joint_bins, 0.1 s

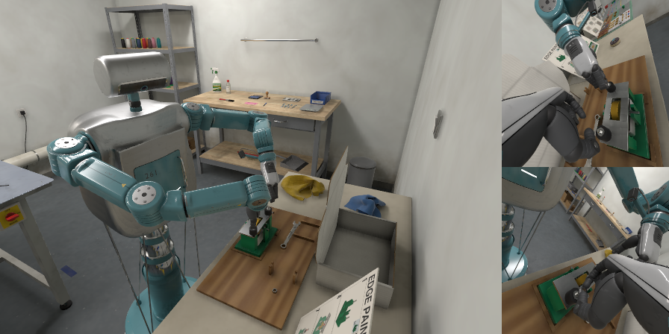R joints 79 -2 -71 51 100 -82 -72, 483 74 132, 0 0 -100, -50 87 0, 2, tips 18 34 106, 19 57 108, 6 44 63. L joints 71 60 -69 120 67 -61 22, 467 195 160, 0 0 -100, -79 61 0, 13, tips 17 -27 107, 18 -66 108, 6 -43 74. Torso joints 345. Base. Camera 906 -539 721, -52 73 -45, 82 57 -2

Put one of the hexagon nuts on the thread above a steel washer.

128 128 126 128 130 129 127 0 128 128 128 128 128 128 128 128 128 128 128 128 128 128 128 128 33 128 128 128 128 128 128 128 128 128 128 128 128 128
